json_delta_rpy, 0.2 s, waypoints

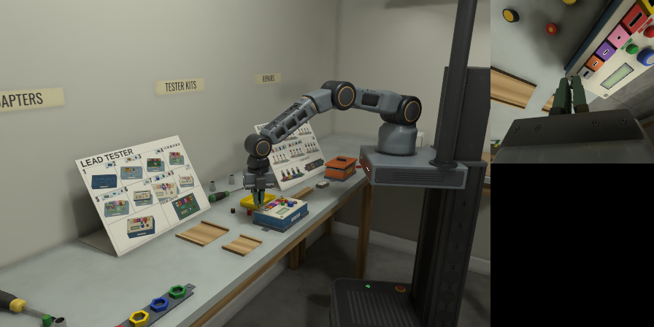R 564 343 84, -1 -1 -100, -95 -30 1, 7. Base. Camera 429 1469 540, 15 -95 -28, -99 -16 -1

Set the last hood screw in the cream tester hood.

{"arm": {"position": {"x": 0.1, "y": 0.2, "z": -2.3}, "rotation": {"roll": -0.1, "pitch": 0.5, "yaw": 0.0}, "grip": 0.00}, "base": {"forward": 0.2, "left": 0.0, "turn_left": 0.0}}
